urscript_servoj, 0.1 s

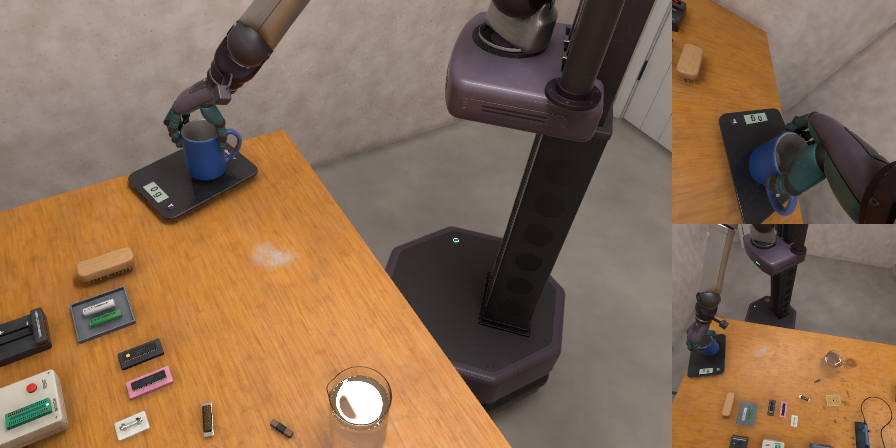R joints -41 51 -13 92 -57 6 79, 578 296 107, 0 0 -100, 98 21 0, 68, tips 15 7 125, 21 88 125, 4 93 125, -13 90 122, -28 88 109. Torso joints 712. Camera 57 1057 808, 21 -66 -72, -95 -32 1
servoj([-0.7176, 0.8861, -0.2188, 1.6128, -0.9904, 0.0964, 1.3875])
rq_move(73)
set_thumb([0.015, 0.007, 0.125])
set_index([0.021, 0.088, 0.125])
set_middle([0.004, 0.093, 0.125])
set_ring([-0.013, 0.090, 0.122])
set_little([-0.028, 0.088, 0.109])
set_torso([0.712])

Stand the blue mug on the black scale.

servoj([-0.7336, 0.8993, -0.2407, 1.6128, -0.9882, 0.0819, 1.3990])
rq_move(113)
set_thumb([0.014, 0.036, 0.121])
set_index([0.020, 0.073, 0.125])
set_middle([0.004, 0.083, 0.124])
set_ring([-0.012, 0.084, 0.122])
set_little([-0.027, 0.088, 0.109])
